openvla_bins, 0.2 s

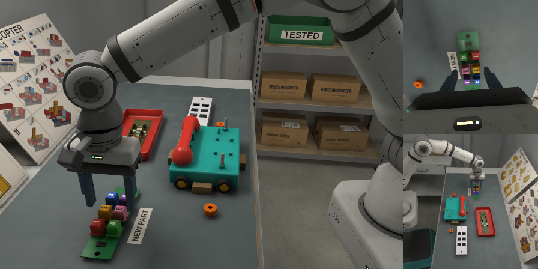R -160 116 599, -1 87 50, -99 -7 9, 62. Camera 464, 2 -87 -49

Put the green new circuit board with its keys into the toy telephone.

128 137 133 128 128 128 144
